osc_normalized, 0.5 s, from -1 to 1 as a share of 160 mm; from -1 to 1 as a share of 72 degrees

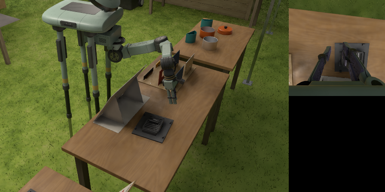R 746 -336 176, 26 -2 -97, -7 -100 0, 34. Base. Camera 963 -1645 1183, -24 76 -60, 95 32 3

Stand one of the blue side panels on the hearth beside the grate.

[0.000, 0.000, 0.000, 0.000, 0.000, 0.000, 0.43, -0.771, -0.232, 0.001]
